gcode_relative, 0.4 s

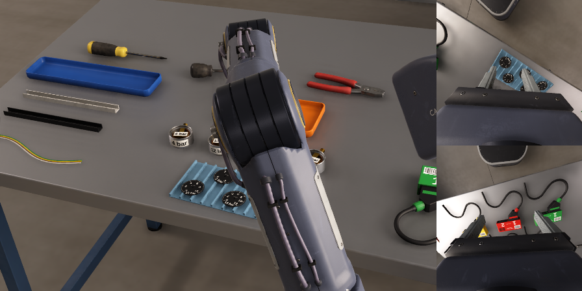R 444 34 192, 0 0 -100, 0 100 0, 110. L 345 475 123, -5 -9 -99, -56 83 -5, 56. Camera -485 -27 892, 65 47 -60, 53 -85 -9

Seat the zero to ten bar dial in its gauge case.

T2 G91 G1 X-0.3 Y47.5 Z-16.6 A-1.8 B2.2 C16.6 S55.6
